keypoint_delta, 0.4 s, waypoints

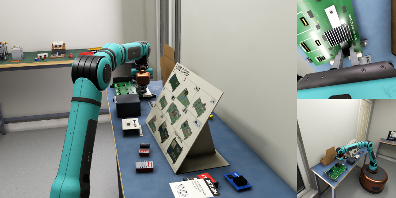R -45 517 1529, 0 100 0, 100 0 8, 21. Base. Camera 1422, -1 35 94, 100 2 0

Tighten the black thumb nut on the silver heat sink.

R500500500490499500510499500 B500500500
